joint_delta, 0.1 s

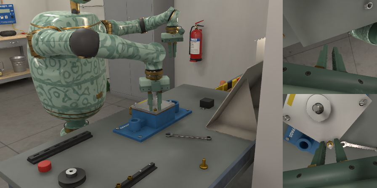R joints 104 33 -109 102 -114 89 -76, 477 -142 98, 0 -1 -100, 89 46 0, 22. L joints 93 72 -73 114 140 -128 34, 418 361 212, 0 0 -100, -80 -59 0, 13. Torso joints 329. Base. Camera 799 -1126 491, -34 89 -31, 94 35 -4

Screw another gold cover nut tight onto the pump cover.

R500501500500500500499478 B500500500
